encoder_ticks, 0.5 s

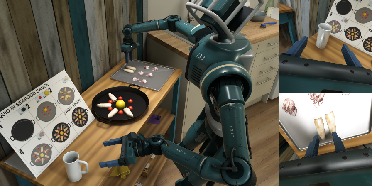R joints 86 69 -99 66 95 -78 24, 468 -550 85, -1 1 -100, 47 88 1, 37. L joints 0 72 -30 124 -23 -42 -88, 496 339 135, 97 1 -25, 2 -100 1, 94. Torso joints 441. Base. Camera 334 1002 871, 3 -83 -56, -100 -4 -1
3028,2837,922,2795,3126,1157,2322,37,2053,2864,1712,3461,1782,1568,1051,94,441,0,0,2048

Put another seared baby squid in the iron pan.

3000,2821,925,2728,3134,1181,2286,37,2054,2864,1711,3460,1782,1567,1051,94,441,0,0,2048
